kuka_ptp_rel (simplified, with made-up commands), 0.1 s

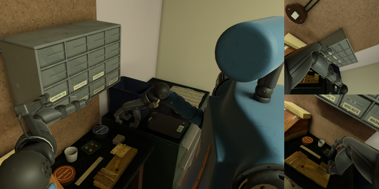R joints 0 34 3 138 -150 86 -145, 409 -286 197, 16 21 -96, 98 -13 14, 17, tips 17 23 107, 26 69 109, 6 44 75, -13 40 67. L joints 45 24 -7 113 86 -73 85, 463 94 509, -24 -97 4, -94 24 26, 96, tips 17 13 122, 29 -106 124, 6 -107 125, -18 -107 121. Torso joints 604. Camera 208 508 780, 15 -87 -46, -98 -20 6

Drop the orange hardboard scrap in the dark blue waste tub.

R: PTP_REL {A1 3.85, A2 1.10, A3 -7.85, A4 -2.16, A5 -3.31, A6 1.46, A7 2.54}
R: GRIP(17.4)
L: PTP_REL {A1 -0.20, A2 -0.01, A3 0.01, A4 0.07, A5 -0.02, A6 0.06, A7 -0.12}
SET_torso({t1 1.2})
